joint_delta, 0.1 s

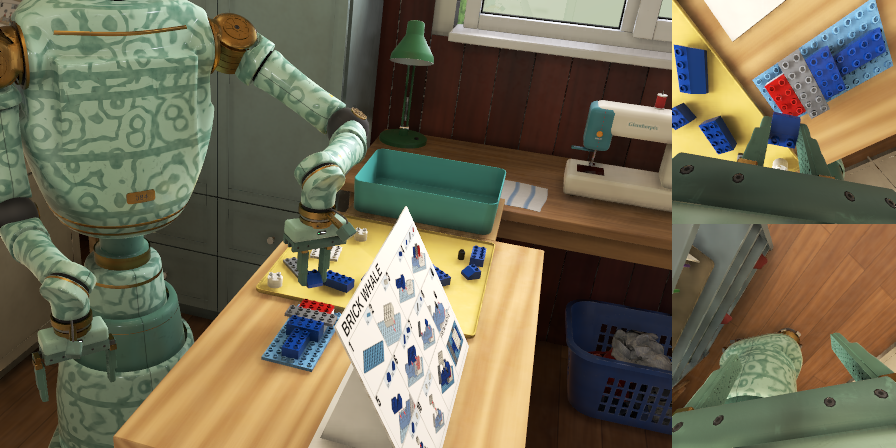R joints 3 -1 -6 96 36 -114 43, 358 -203 713, 0 0 -100, 0 -100 0, 110. L joints 56 41 -63 98 99 -113 81, 466 224 887, -1 0 -100, -10 -99 0, 31. Torso joints 367. Base. Camera 1485 -445 1579, -74 52 -43, 55 84 7

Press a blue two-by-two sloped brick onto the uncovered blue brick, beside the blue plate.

L519425499422481492323469
